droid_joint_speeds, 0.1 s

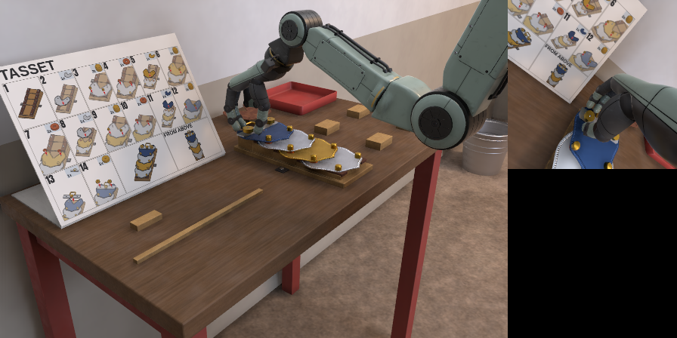R joints -6 13 102 3 -78 -5, 648 91 867, 1 0 -100, 98 20 1, 34, tips 19 30 148, 31 82 150, 8 83 149, -13 48 79. Torso joints 660. Base. Camera -190 783 1277, 69 -58 -43, -65 -76 -1

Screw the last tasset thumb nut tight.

[0.08, 0.03, -0.04, 0.24, -0.01, -0.36, 0.71, 0.000, 0.000, 0.000, 0.000, 0.000, 0.000, 0.000, 0.000, 0.000, 0.000, 0.000, 0.000, 0.000, 0.000, 0.000, 0.00]
